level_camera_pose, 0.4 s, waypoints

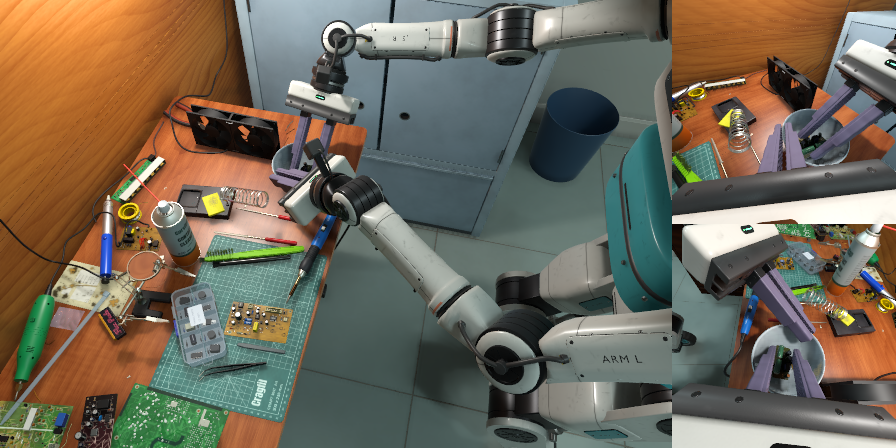R -63 754 645, -27 77 -57, -92 -4 38, 31. L -107 734 616, -54 55 63, 68 -16 72, 6. Camera 789, 0 82 57, 100 0 0
R484688411473577443408496538031 L473683404446555563568484572006

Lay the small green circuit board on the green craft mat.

R485682412473577443408496538026 L473683404446555563568485572004
